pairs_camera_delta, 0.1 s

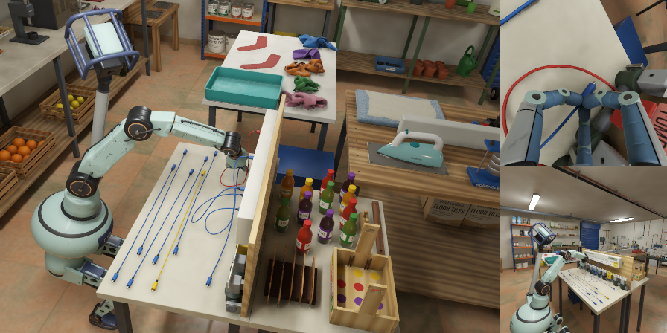R -41 0 1850, 13 36 93, 97 -22 -5, 2, tips 0 -11 131, 6 3 129, -8 6 132. Base. Camera 1165, 8 -80 -60

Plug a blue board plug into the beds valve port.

position x=+0 y=-2 z=+0 rotation rx=+0.1 ry=-0.1 rz=+0.0 grip=-2 thumb thumb_x=+0 thumb_y=+6 thumb_z=-4 index index_x=-4 index_y=-2 index_z=-3 middle middle_x=+7 middle_y=-7 middle_z=-6
